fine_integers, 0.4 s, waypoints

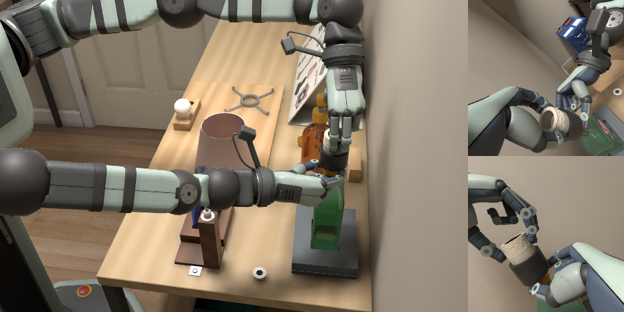R 662 245 988, 25 95 -20, 97 -25 -1, 14, tips 13 22 104, 14 59 105, 5 38 53, -8 36 46. L 664 251 1051, 3 -1 -100, -46 89 -2, 34, tips 14 -16 105, 20 -62 106, 5 -63 105, -8 -36 47. Base. Camera 829 -372 1545, -38 67 -64, 89 46 -5
66165,24483,98797,-15663,-11993,-12668,1387,1319,2177,10397,1364,5878,10490,534,3771,5295,-831,3581,4642,66403,25139,105105,-7348,30291,-222,3381,1399,-1607,10473,2043,-6241,10568,496,-6255,10538,-847,-3602,4707,0,0,0

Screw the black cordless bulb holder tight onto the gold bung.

66180,24404,98588,-15696,-12015,-12640,0,1629,6078,8299,1969,1880,8181,534,3773,5286,-829,3585,4634,66500,24757,104968,-11003,29255,-247,4417,1295,-945,10478,2051,-6847,10534,496,-6860,10507,-847,-3502,4907,1,-1,-3
